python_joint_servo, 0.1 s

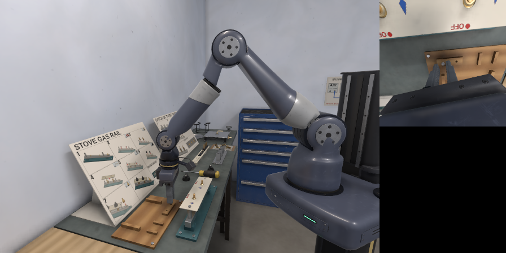R joints 29 53 87 0 40 0, 471 -227 44, 0 0 -100, 48 88 0, 18. Torso joints 546. Base. Camera 631 390 438, -36 -91 -20, -93 37 -2
arm.servo_j([0.507, 0.928, 1.511, 0.003, 0.699, -0.006])
arm.gripper.move(0.018)
torso.move(0.546)
base.move(0.000, 0.000, 0.000)

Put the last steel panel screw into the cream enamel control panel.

arm.servo_j([0.506, 0.951, 1.509, 0.003, 0.677, -0.005])
